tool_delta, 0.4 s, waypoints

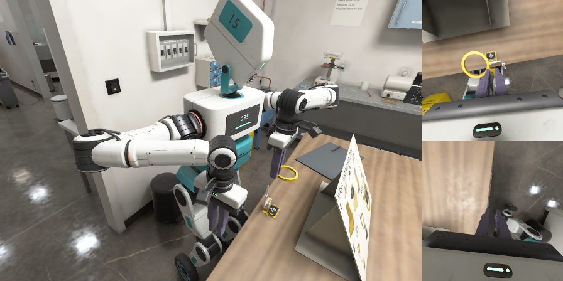R 31 511 386, -1 100 0, -81 -1 59, 18. L 234 453 570, 0 100 1, -61 1 -79, 13. Base. Camera 640, 1 50 86, 100 -3 0

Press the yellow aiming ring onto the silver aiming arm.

R500500500500500500500 L500540497499501496487
